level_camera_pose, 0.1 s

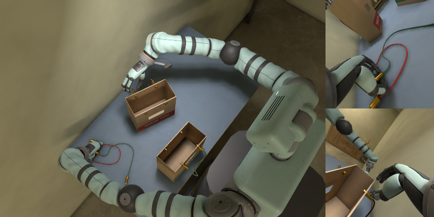R -110 1098 551, -18 91 -38, -76 -37 -54, 32, tips 13 17 104, 18 61 105, 3 62 105. L -274 1313 353, 0 100 0, -52 -1 -85, 11, tips 14 -22 90, 15 -54 91, 5 -37 54. Base. Camera 1310, 0 92 39, 100 0 0
R472775388482591462424463446032t500500500i500500500m500500500 L431828338500600500448499415011t500500500i500500500m500500500 B500500500

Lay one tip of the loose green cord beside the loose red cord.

R472775388482591462424462446032m500501500 L431829338500600499448499415019t500505501i499492501m500501506
